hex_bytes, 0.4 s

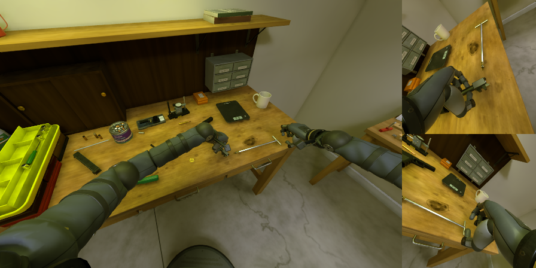R 395 504 451, -3 96 28, -20 -28 94, 14, tips 17 27 106, 17 67 108, 6 44 74, -10 41 65, -21 39 60. L 96 584 450, -1 100 0, -71 -1 -71, 2, tips 18 -34 106, 18 -57 108, 7 -45 62, -10 -43 56, -22 -42 50. Head 3 46. Camera 614, 0 72 69, 100 0 0

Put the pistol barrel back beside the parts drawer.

93565D61255072495ADBE80080080080080080080080080080080080080080080081172393F7EA8059BDFFF800800800800800800800800800800800800800800800800800
